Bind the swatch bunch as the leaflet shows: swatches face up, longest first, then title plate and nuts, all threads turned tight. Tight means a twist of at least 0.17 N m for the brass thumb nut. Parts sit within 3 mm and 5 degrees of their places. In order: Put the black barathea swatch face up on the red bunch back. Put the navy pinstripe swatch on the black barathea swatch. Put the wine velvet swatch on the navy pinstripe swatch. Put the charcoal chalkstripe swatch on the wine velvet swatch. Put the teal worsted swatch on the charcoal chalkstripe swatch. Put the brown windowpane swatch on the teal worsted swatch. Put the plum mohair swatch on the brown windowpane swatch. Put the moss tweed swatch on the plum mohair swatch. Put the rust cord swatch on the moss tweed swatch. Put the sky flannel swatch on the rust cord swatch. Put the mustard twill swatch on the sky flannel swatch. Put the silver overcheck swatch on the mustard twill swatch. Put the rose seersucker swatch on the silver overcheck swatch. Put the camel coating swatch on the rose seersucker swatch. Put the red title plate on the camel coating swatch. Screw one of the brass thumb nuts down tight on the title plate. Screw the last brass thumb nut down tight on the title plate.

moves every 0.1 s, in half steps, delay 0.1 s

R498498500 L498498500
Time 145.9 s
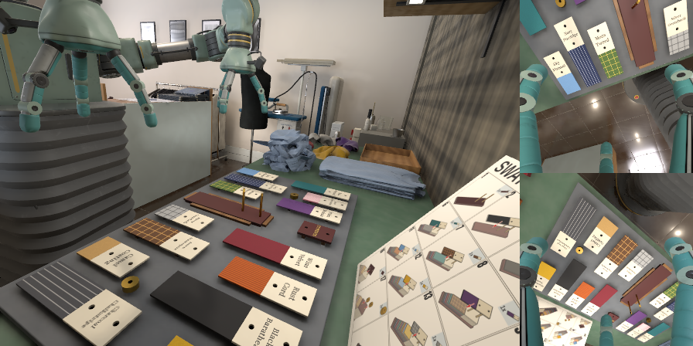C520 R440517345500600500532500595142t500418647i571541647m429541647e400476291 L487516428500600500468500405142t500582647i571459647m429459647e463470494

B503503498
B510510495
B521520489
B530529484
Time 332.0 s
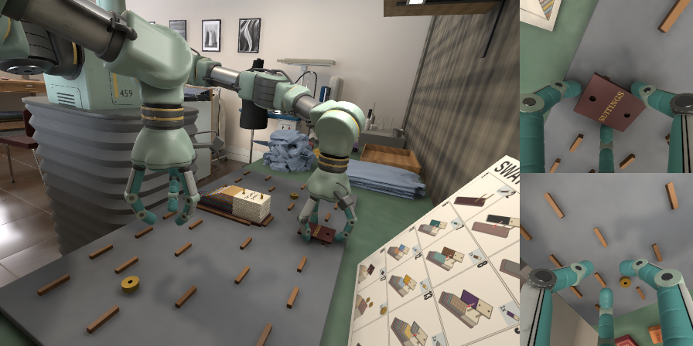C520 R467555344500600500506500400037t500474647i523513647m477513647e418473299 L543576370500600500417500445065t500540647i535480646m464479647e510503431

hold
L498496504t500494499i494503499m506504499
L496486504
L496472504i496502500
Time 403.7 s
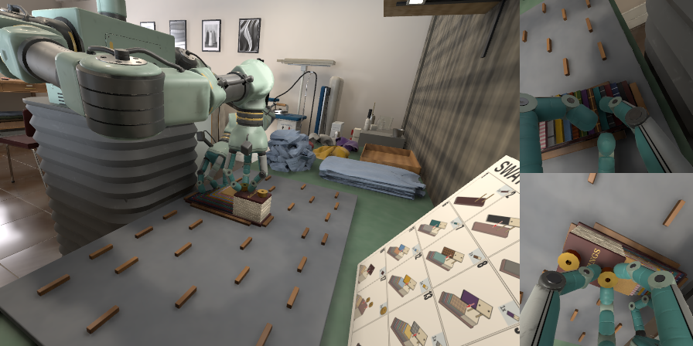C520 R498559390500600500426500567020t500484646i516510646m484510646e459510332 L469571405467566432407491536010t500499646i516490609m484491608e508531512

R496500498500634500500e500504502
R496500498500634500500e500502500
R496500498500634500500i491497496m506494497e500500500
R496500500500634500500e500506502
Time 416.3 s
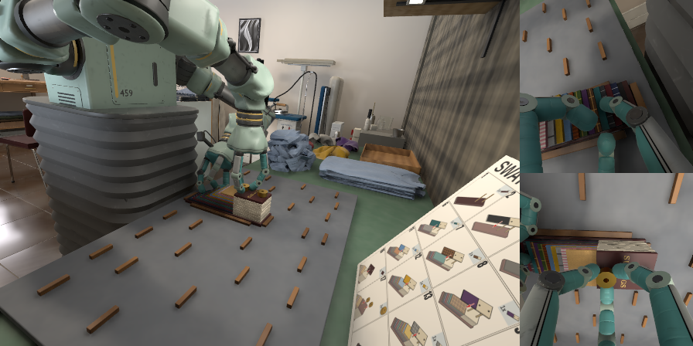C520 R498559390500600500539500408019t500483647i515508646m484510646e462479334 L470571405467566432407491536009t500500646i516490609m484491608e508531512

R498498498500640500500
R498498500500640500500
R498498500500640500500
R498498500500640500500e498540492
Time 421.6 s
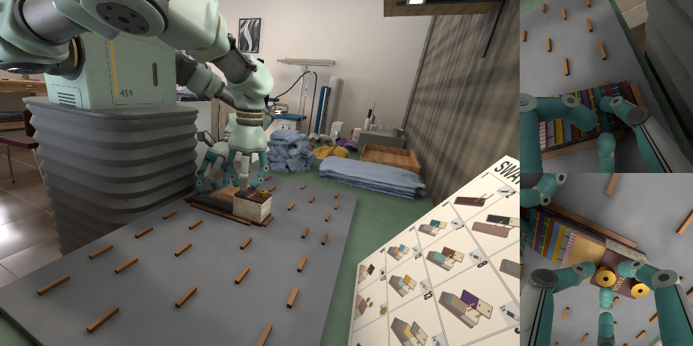C520 R498559390500600500595500468032t500476647i520512647m479512647e462474336 L470571405467566432407491536010t500499646i516490609m484491608e508531512

R498500498500368502500
R498500498500410502500
R500500498500456500500
hold
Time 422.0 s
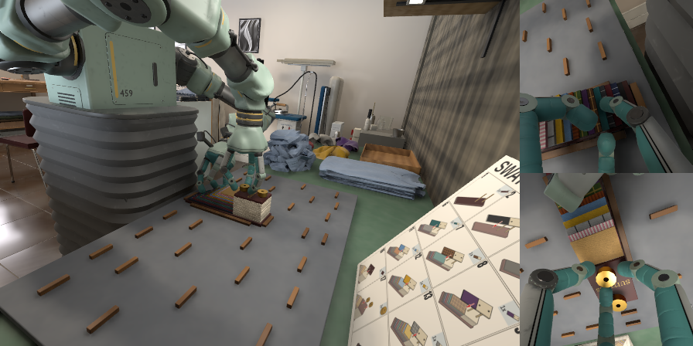C520 R498559390500600500596500528032t500476647i520512647m479512647e462472337 L470571405467566432407491536009t500500646i516490609m484491608e508531512

hold
R498498500500500500500
Rt500504500i496497500m505498500
R498498498500502500500t500505500i495497500
R498498498500506500500t500505500i495497500m505497500
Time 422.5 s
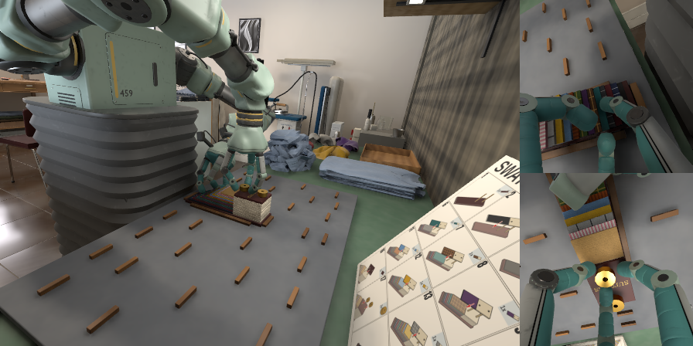C520 R498559390500600500596500529026t500479647i518511647m482510647e462472337 L470571405467566432407491536010t500500646i516490609m484491608e508531512

R498498498500512500500t500505500i495497500m505497500
R498498500500524500500t500500499i495497500m505497500
R498498500500562500500t500502499i497498498m503498498
R498500498500602500500t500505498i493496496m507496496
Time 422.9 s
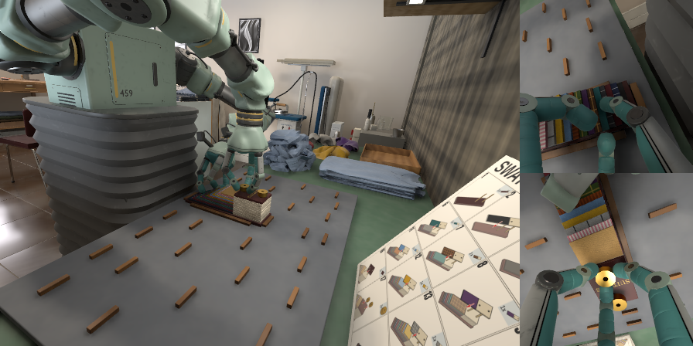C520 R498559390500600500599500512021t500480647i515508648m484510648e462472337 L470571405467566432407491536010t500500646i516490609m484491608e508531512

R498500498500630500500t500509496i489495493m510493493
R498498498500638500500t500510496i488495494m512492493
R498498500500642498500m511492494e498530488
R498498500500642498500t500508497
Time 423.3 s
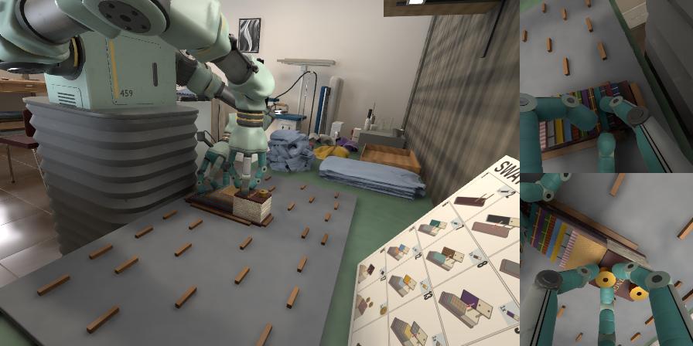C520 R498560390499600500576500435019t500482646i515508646m485510647e462476335 L470571405467566432407491536010t500500646i516490609m484491608e508531512

R498498500500642500500
R498498500500640500500m511491494
R498498500500640500500
R498498500500640498500
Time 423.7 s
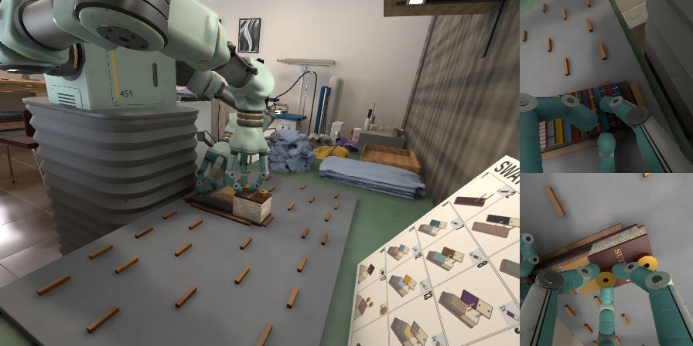C520 R498560390500600500498500400019t500482646i514508647m485510647e462481333 L470571405467566432407491536010t500500646i516490609m484491608e508531512

R498498500500640500500
R498498500500640500500
R498498500500642500500
R498498500500642500500
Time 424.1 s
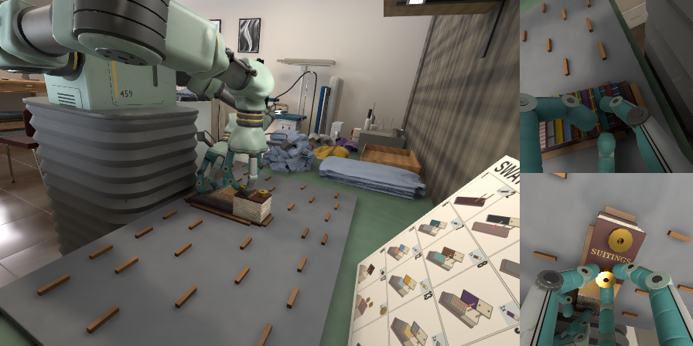C520 R498560390500600500421500438019t500482646i515509647m485510647e461486332 L469571405467566432407491536010t500499646i516490609m484491608e508531512

R498498502500640500500e498540494
R498498502500640500500
R500498500500640500500
R500498500498640500500
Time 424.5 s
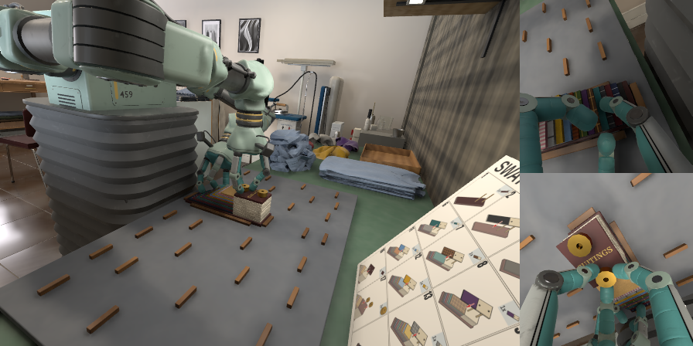C520 R498560390500600501402500521019t500482646i515508647m485509647e460493331 L469571405467566432407491536010t500499646i516490609m484491608e508532512

R500498500498640500500i488495494m510490494
R500498500498642500500
R500498500500642498500e498548506
R500498500500642498500
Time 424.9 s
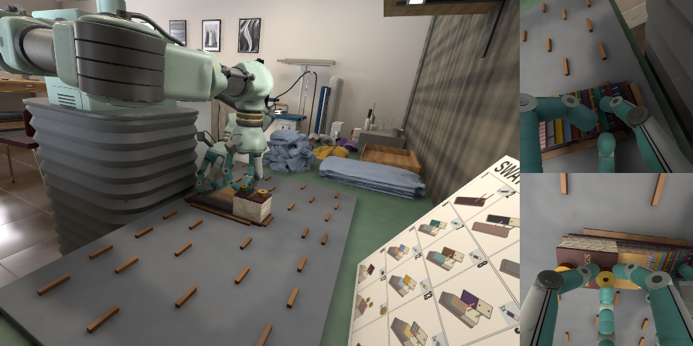C520 R498560390500600500454500589019t500482646i515509647m485509647e460500331 L469571405467566432407491536010t500499646i516490609m484491608e508532512

R500498500500640498500
R500498500500640500500 Lt500509504
R500498500500640500500
R500498498500632500500
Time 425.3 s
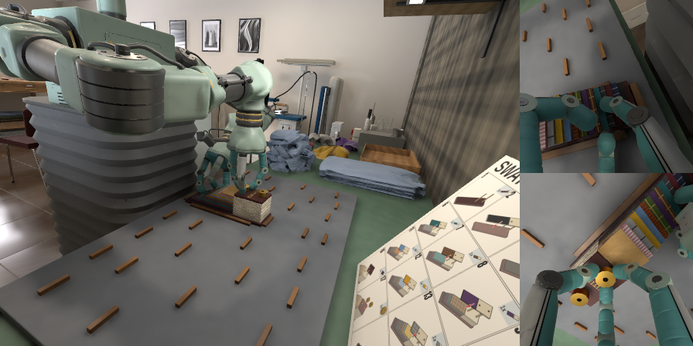C520 R498560390500600500539500592019t500482646i514509647m484508647e459508332 L470571405467566432407491536009t500500646i516490609m484491608e508531512

R500498498500592500500
R500498498500546500500
hold
Lt500508505
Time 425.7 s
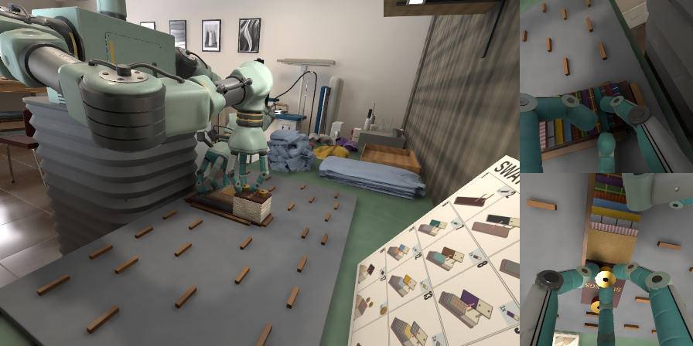C520 R498560390500600500573500569019t500482646i514509647m485508647e459512333 L470571405467566432407491536009t500500646i516490609m484491608e508531512

R498498498
Rt500506497i491496496m508494495
R498498498500496500500t500502499i497499499m503498499
R498498498500492500500t500499500i501500500m499500500
R498496498500484500500t500498500i502501500m498501500
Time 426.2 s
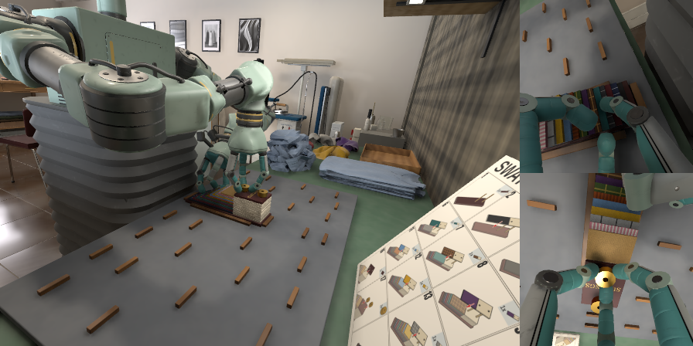C520 R498560390500600500571500570021t500481646i515509647m484509647e459512333 L470571405467566432407491536009t500500646i516490609m484491608e508531512

R498496498500470500500t500497500i503502500m497501500
R498496498500434500500t500496500i503502500m496502500
R498496498500396500500t500497500
R498496500500370500500i503502500
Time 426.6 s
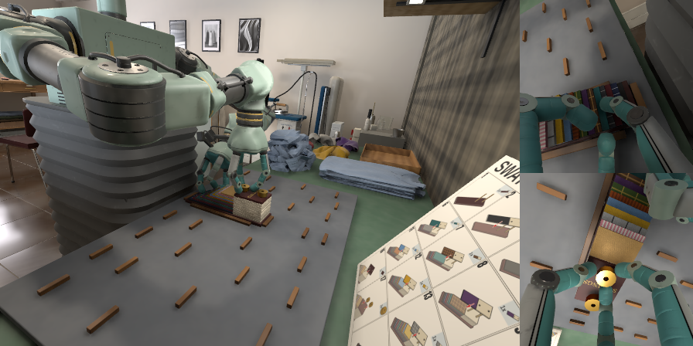C520 R498559390500600499542501591029t500477647i518511647m480511647e460508332 L470571405467566432407491536009t500500646i516490609m484491608e508531512

R498496500500362500500m499501500e504460494
R498496500502362500500
R498498498502362500500i501500500
R498498498500360500500
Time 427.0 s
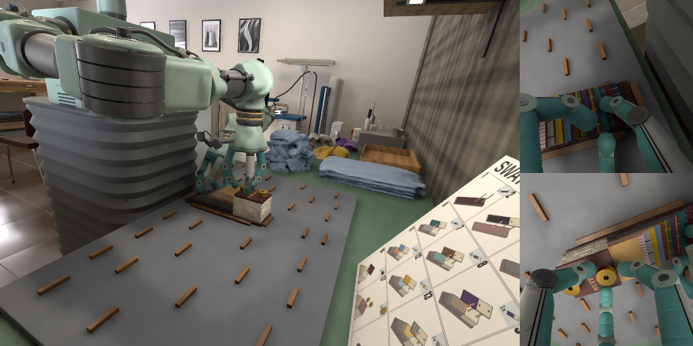C520 R498559390500600500458500591032t500476646i520512647m479512647e460500331 L470571405467566432407491536010t500500646i516490609m484491608e508531512

R498498498500360500500
R498498500500360500500 Lt500508505
R498498500500362500500
R498498500500360500500
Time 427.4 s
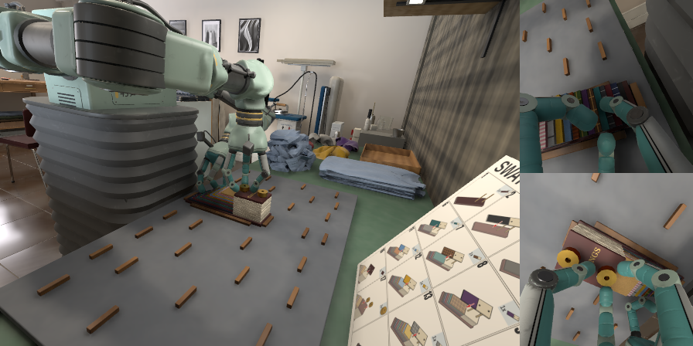C520 R498559390500600500403500526032t500476646i521512647m479512647e461492331 L469571405467566432407491536010t500499646i516490609m484491608e508531512

R498498498500360500500 Lt500508504
R498498498500360500500
R498498498502362500500e500474502 Lt500509504
R498496500502362500500
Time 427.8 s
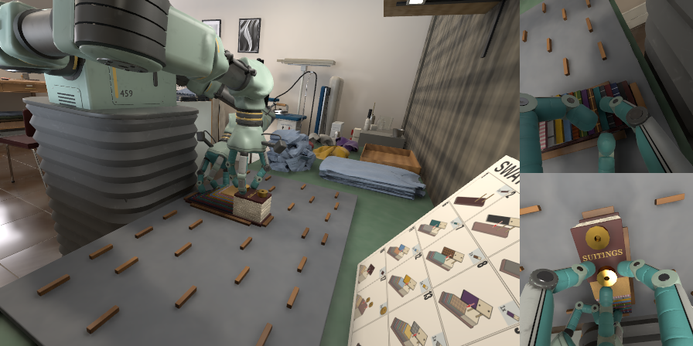C520 R498559390500600500418500442032t500476646i521512647m479512647e461486332 L469571405467566432407491536010t500499646i516490609m484491608e508531512

R498498498500362500500
R500496498500360500500
R498498500500360500500
R498498500500360500500
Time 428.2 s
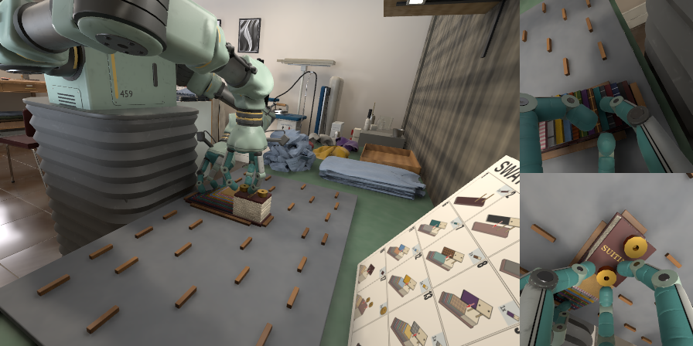C520 R498559390500600500491500400032t500476646i521512647m479512647e461480333 L470571405467566432407491536009t500500646i516490609m484491608e508531512

R498500500500360500500
R498498498500360500500
R500500498500360500500 Lt500508505
R498500498500362500500
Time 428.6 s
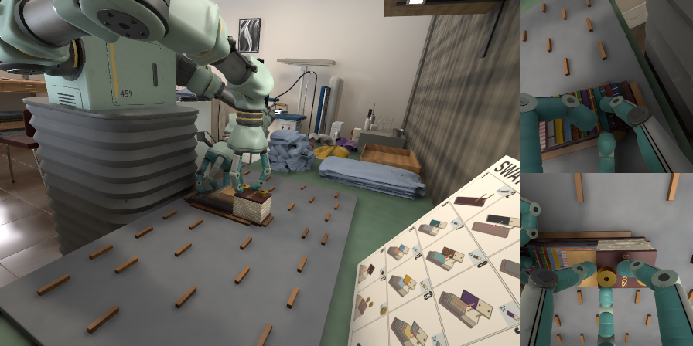C520 R498559390500600500571500430032t500476646i521512647m479512647e462476335 L470571405467566432407491536009t500500646i516490609m484491608e508531512

R498500498500370500500
R498498498500410500500
R498498500500454500500
hold
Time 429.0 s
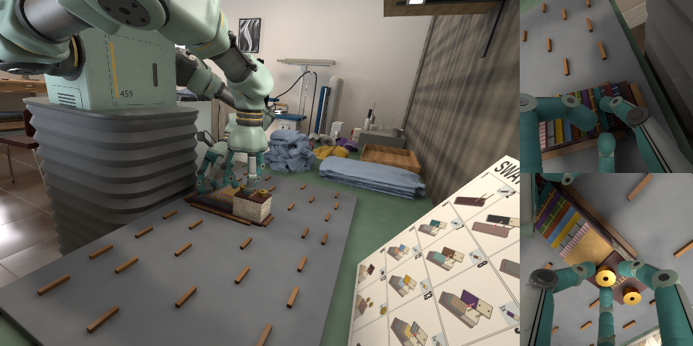C520 R498559390500600500599500483032t500476646i521512647m479512647e462473336 L469571405467566432407491536010t500499646i516490609m484491608e508531512

hold
hold
R498498498500504500500t500504500i496498500m505498500
R498498498500506500500t500505500i495497500m505497500
R500498498500516500500t500505500m505497499
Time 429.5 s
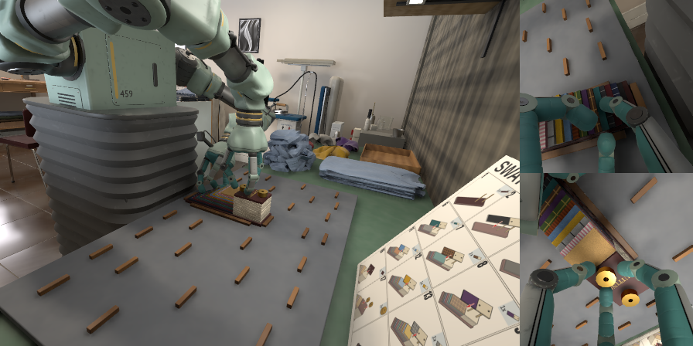C520 R498559390500600499599500483028t500478647i519511647m481511647e462473336 L469571405467566432407491536010t500499646i516490609m484491608e508531512

R500500498500530500500t500505500i495497499m506497499
R498500500502568500500t500501500i495497499m501499499
R498498500502604500500i498499499m502499499e500526490 Lt500509504
R498498500500628500500t500504498i494498497m505496497
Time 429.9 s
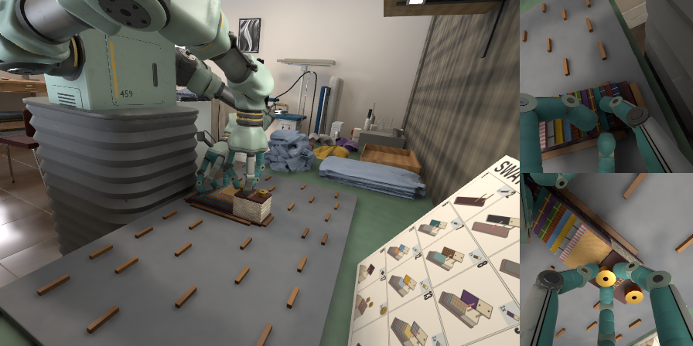C520 R498559390500600500590500457022t500481647i516508647m484510647e462475335 L469571405467566432407491536010t500499646i516490609m484491608e508531512

R498498498500636500500t500508496i491496495m510492495
R498500498500640500500t500510495i488495494m512491493
R498498498500640500500t500509496i489495495
R498498500500640500500m511491494
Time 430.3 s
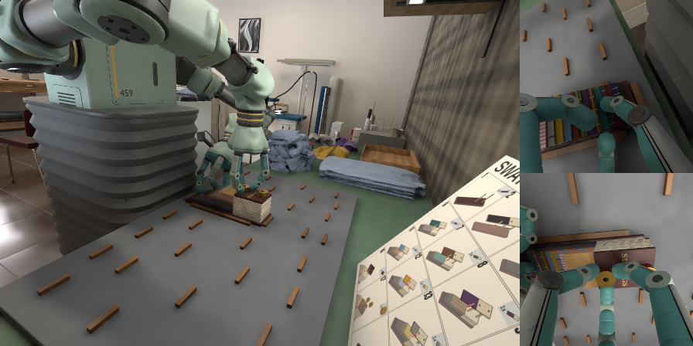C520 R498560390500600500527500404019t500482646i515508646m485510646e462480334 L470571405467566432407491536009t500500646i516490609m484491608e508531512

R498498500500640500500
R498498500500638498500 Lt500508505
R498498500500638500500
R498498500500638500500e500538496
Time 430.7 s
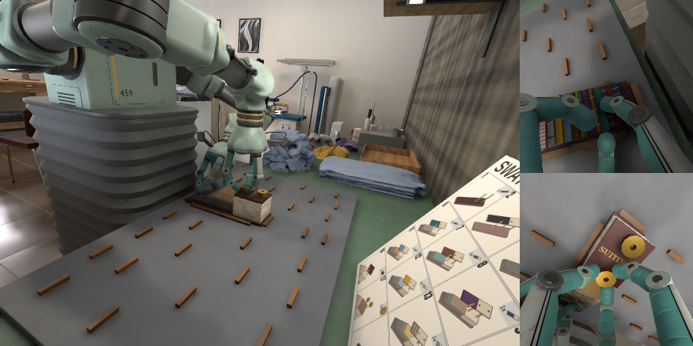C520 R498560390500600500444500417019t500482646i515508646m485510646e461484332 L470571405467566432407491536009t500500646i516490609m484491608e508531512

R498498500500640500500 Lt500508505
R498498500500640500500
R498498502500640500500i488496494m510490494
R498498502500640500500
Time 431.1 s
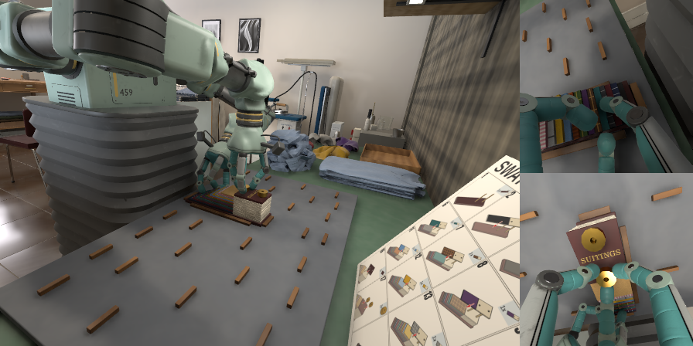C520 R498560390500600500401500489019t500482646i515508646m485510646e461491331 L470571405467566432407491536010t500499646i516490609m484491608e508531512

R498498502500638500500
R500498500500638500500
R500498500500638500500
R500498500500640500500
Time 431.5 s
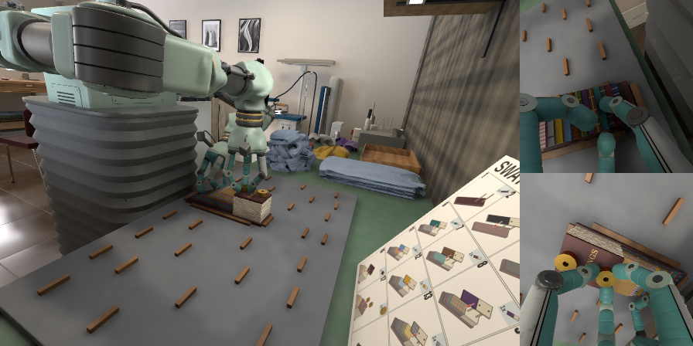C520 R498560390500600500428500569019t500482646i515508646m484509646e460498331 L469571405467566432407491536010t500499646i516490609m484491608e508531513

R500498500498640500500e498548506
R500498500498640500500
R500498500500638500500 Lt500509504
R500498500500638498500
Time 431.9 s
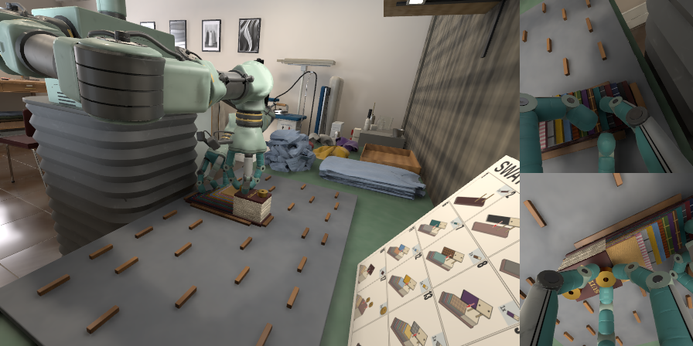C520 R498560390500600500507500600019t500482646i515508646m484509646e460506332 L469571405467566432407491536010t500499646i516490609m484491608e508531512

R500498500500632498500
R500498498500592500500
R500498498
R500498498500512500500
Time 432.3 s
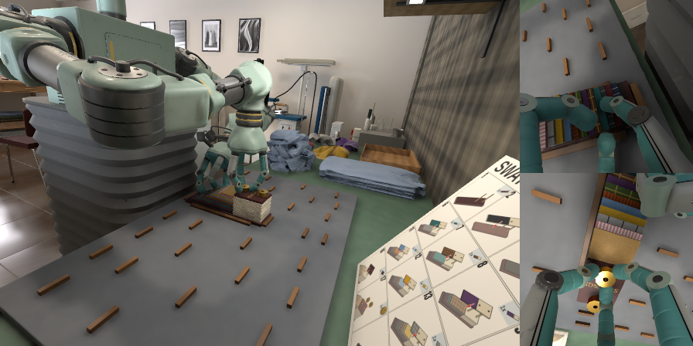C520 R498560390500600500570500571019t500482646i514508646m484509646e459512333 L470571405467566432407491536009t500500646i516490609m484491608e508531512

hold
hold
R500498498500496500500t500506498i492497497m508493496
R500498498500492500500t500502499i497499499m503498499
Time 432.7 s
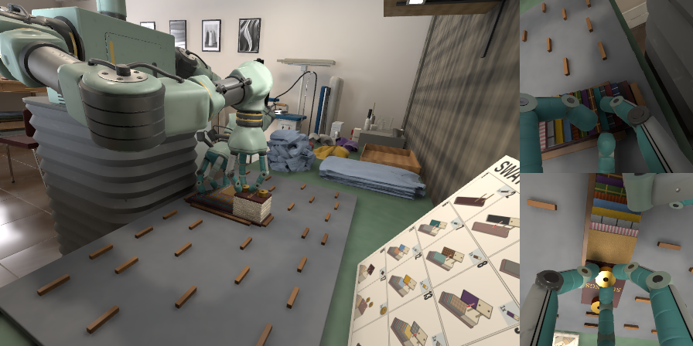C520 R498560390500600500572500570019t500482646i515508646m484509646e459512333 L470571405467566432407491536009t500500646i516490609m484491608e508531512

R500496498500482500500t500499500i501500500m499500500 Lt500508505
R498496498500470500500t500498500i502501500m498501500
R498496498500436500500t500497500i503502500m497502500
R498496498500404500500t500497500m497502500
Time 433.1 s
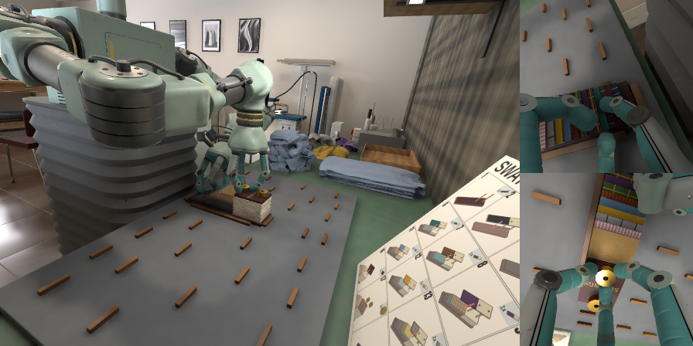C520 R498559390500600500557500582024t500479647i517510646m482509647e459510333 L470571405467566432407491536010t500499646i516490609m484491608e508531512

R498496498500382500500
R498496498500376500500i502501500m498501500
R498496500500374500500i502501500m499501500
R498498500500374500500i502501500
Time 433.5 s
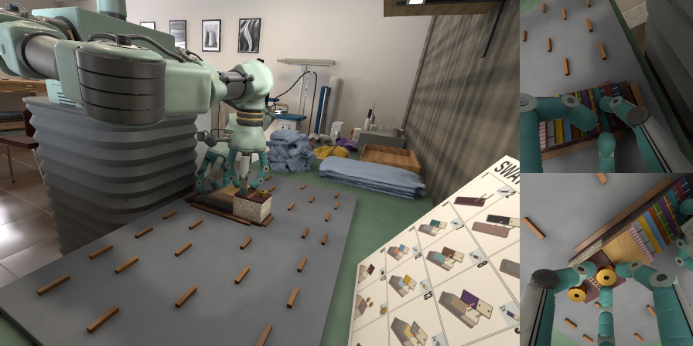C520 R498559390500600500485500599029t500477647i519511647m480511647e460502331 L470571405467566432407491536010t500499646i516490609m484491608e508531512

R498498500500374500500t500499500
R498498498502374500500
R498498498502374500500e502474500
R498498498500374500500
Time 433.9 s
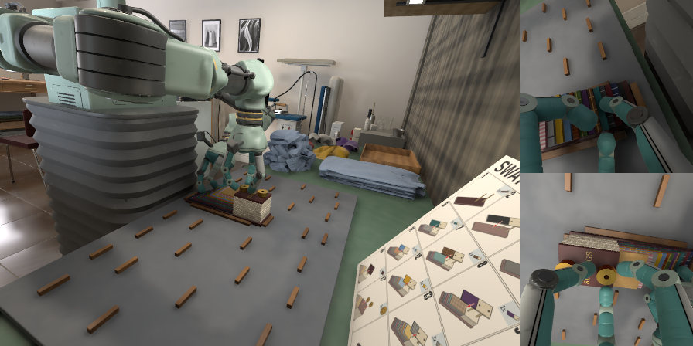C520 R498559390500600500419500559031t500476647i520512647m480512647e460495331 L470571405467566432407491536010t500499646i516490609m484491608e508531512

R498498498500374500500
R498498500500374500500
R498498498500376500500
R498500500500376500500
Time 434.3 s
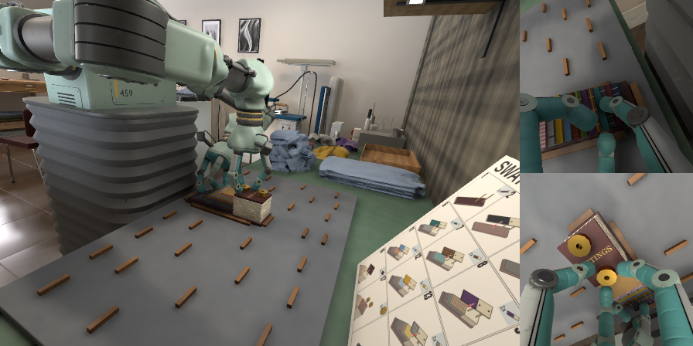C520 R498559390500600500401500484031t500476647i520512647m480512647e461489332 L470571405467566432407491536010t500499646i516490609m484491608e508531512

R498502498500374500500
R498504498500380500500
R498502498502418500500
R498500498502460500500 Lt500509504
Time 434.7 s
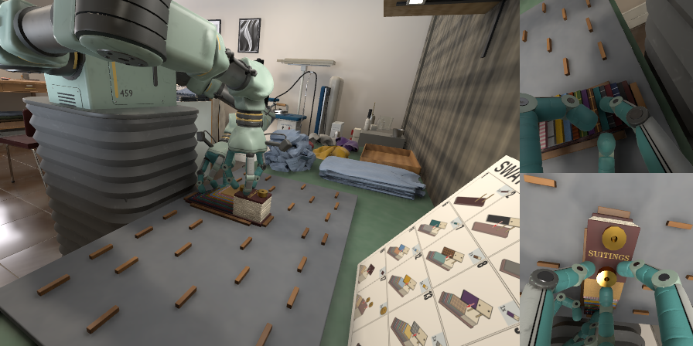C520 R498560390500600500435500424031t500476647i520512647m480512647e461485332 L470571405467566432407491536010t500499646i516490609m484491608e508531512

hold
hold
hold
R498498500t500505500i496498500m504498500
Rm505497500 Lt500508505
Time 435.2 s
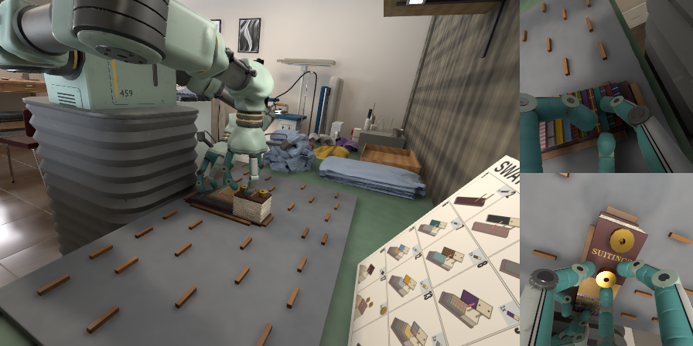C520 R498560390500600500439500421031t500476647i520512647m480511647e461484332 L470571405467566432407491536009t500500646i516490609m484491608e508531512

Rt500505500i496498500
Rt500505500i496497500m505497500
Rt500505500i495497500m501500500
Rt500505498i494496497m507496497
Rt500514492i482490489m519489488
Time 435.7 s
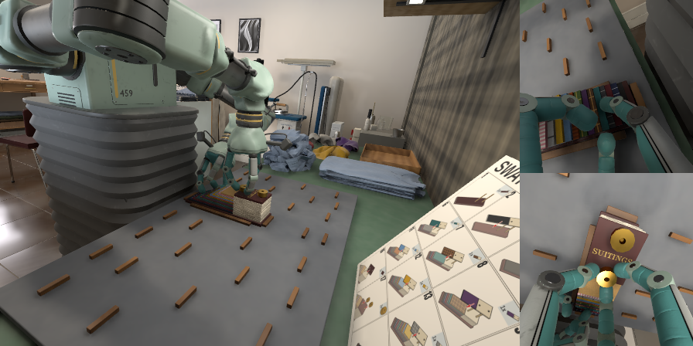C520 R498560390500600500439500421021t500482648i516509648m484509647e461484332 L470571405467566432407491536009t500500646i516490609m484491608e508531512

Rt500518489i477487484m524486484
R498498500500506500500
R498496500500534500500t500517491i479488486
R498496500500566500500m522488486
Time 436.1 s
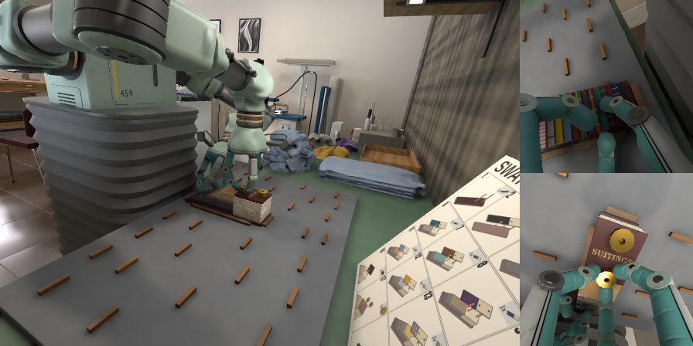C520 R498560390500600500434500425018t500483646i515509646m485509646e461485332 L470571405467566432407491536009t500500646i516490609m484491608e508531512

R498496498500588500500m522487486
R498498498500590500500
R498496498500564500500
hold
